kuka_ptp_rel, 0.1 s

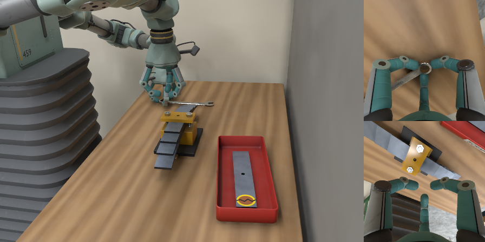R joints 107 5 -109 97 -99 85 -29, 446 43 1012, 0 0 -100, 0 -100 0, 27, tips 0 -22 132, 19 11 132, -18 11 132. L joints 17 62 -29 120 -157 122 173, 335 381 839, -8 1 -100, -99 8 8, 24, tips 0 22 134, 19 -10 130, -15 -9 129. Torso joints 409. Base. Camera 698 -824 1368, -21 87 -44, 98 21 -4

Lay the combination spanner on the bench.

L: GRIP(30.5)
L: SET_thumb({thumb_x 0.0, thumb_y 1.7, thumb_z -0.5})
L: SET_index({index_x 1.7, index_y -0.3, index_z 0.2})
L: SET_middle({middle_x -2.3, middle_y -1.1, middle_z 0.0})
